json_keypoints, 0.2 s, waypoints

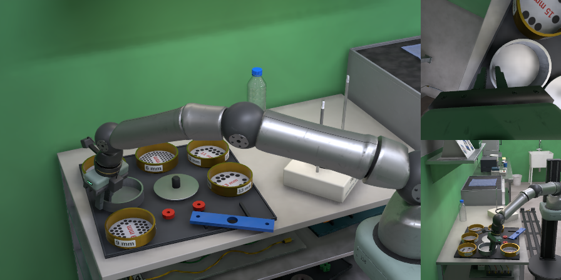R 617 -511 768, 13 -22 -97, -87 -50 0, 19. Camera 820 860 1761, -30 -81 -51, -93 36 -2
{"arm": {"points": [600.9, -483.7, 883.8, 633.9, -500.8, 768.1, 600.0, -520.3, 767.9]}}

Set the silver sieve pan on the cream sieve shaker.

{"arm": {"points": [602.0, -483.4, 884.1, 625.8, -505.6, 768.2, 608.4, -515.6, 768.3]}}
